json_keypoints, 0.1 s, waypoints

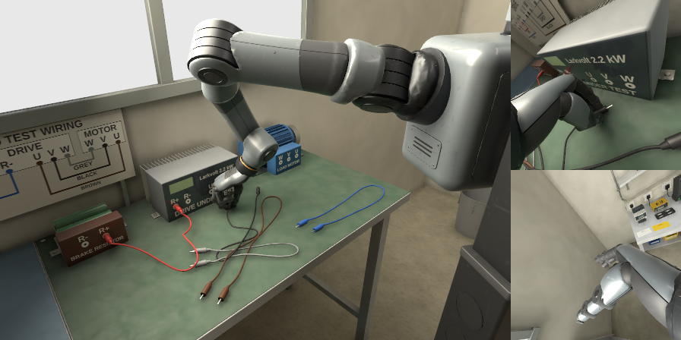R 451 -306 566, 76 52 -39, 42 -85 -32, 96, tips 17 -13 122, 29 106 123, 6 107 125, -18 107 121. L 382 494 19, 9 -4 -100, -11 -99 3, 6, tips 16 -36 123, 25 -59 125, 6 -58 124, -13 -40 61. Base. Camera -475 517 566, 88 -11 -46, -14 -99 -3
{"right": {"points": [360.0, -368.1, 612.4, 426.6, -256.2, 583.8, 475.5, -354.8, 547.2], "thumb": [16.8, -12.7, 121.9], "index": [29.1, 106.0, 123.5], "middle": [5.6, 107.0, 124.6], "ring": [-18.0, 106.8, 121.1]}, "left": {"points": [371.7, 497.9, 138.9, 380.6, 480.7, 19.8, 383.5, 506.4, 19.1], "thumb": [16.2, -36.0, 123.3], "index": [24.5, -58.6, 125.2], "middle": [5.6, -58.0, 123.7], "ring": [-13.2, -40.4, 61.0]}, "base": [0.0, 0.0, 0.000]}

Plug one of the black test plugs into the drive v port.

{"right": {"points": [359.3, -368.7, 612.4, 426.0, -256.8, 584.0, 474.9, -355.4, 547.3]}, "left": {"points": [346.8, 470.9, 180.1, 374.8, 470.0, 63.0, 370.3, 489.5, 63.5], "thumb": [18.3, -48.0, 119.8], "index": [23.6, -49.8, 122.2], "middle": [5.6, -53.1, 121.7], "ring": [-13.3, -41.5, 57.5]}}
